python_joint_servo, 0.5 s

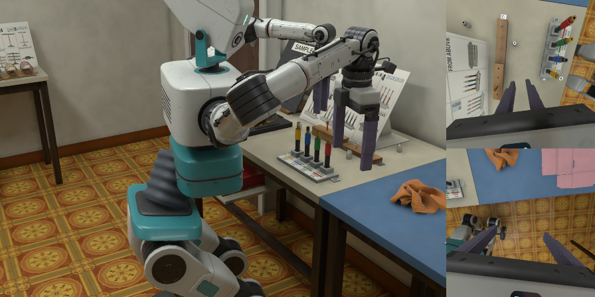R joints 13 118 12 111 126 -102 25, 306 -405 243, 0 0 -100, 0 -100 0, 128. L joints 119 32 -107 89 -66 90 -8, 488 165 154, 0 0 -100, -87 -50 0, 29. Torso joints 194. Base. Camera -241 -1393 718, 22 90 -39, 97 -24 -2
right.servo_j([0.233, 2.065, 0.202, 1.945, 2.199, -1.774, 0.431])
right.gripper.move(0.128)
left.servo_j([2.079, 0.566, -1.875, 1.545, -1.146, 1.568, -0.135])
left.gripper.move(0.029)
torso.move(0.194)
base.move(0.000, 0.000, 0.000)

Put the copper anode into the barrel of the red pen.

right.servo_j([0.234, 2.064, 0.201, 1.946, 2.198, -1.773, 0.431])
left.servo_j([2.008, 0.592, -1.971, 1.328, -1.194, 1.520, -0.143])
